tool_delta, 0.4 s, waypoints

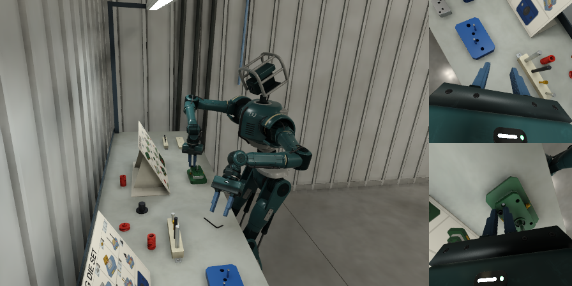R -84 750 1645, 0 100 -1, 99 -1 -15, 14. L 53 638 1005, -29 77 -56, -88 2 48, 44. Base. Camera 817, 2 35 94, 100 -6 0

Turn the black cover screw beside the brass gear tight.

R500500500500500502486 L500500500 B500500500
